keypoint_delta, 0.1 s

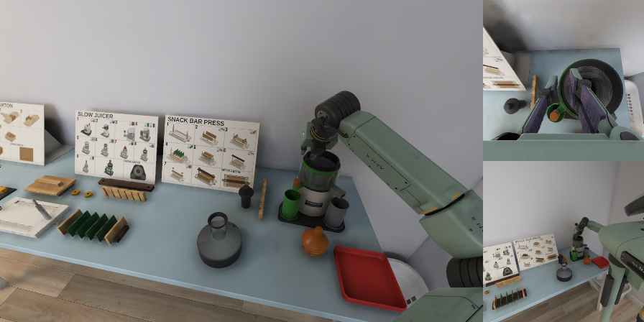R 225 360 566, 6 80 59, 98 6 -19, 21. Base. Camera 605, 0 58 82, 100 0 0

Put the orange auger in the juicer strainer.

R498476481505501500505500498 B500500500
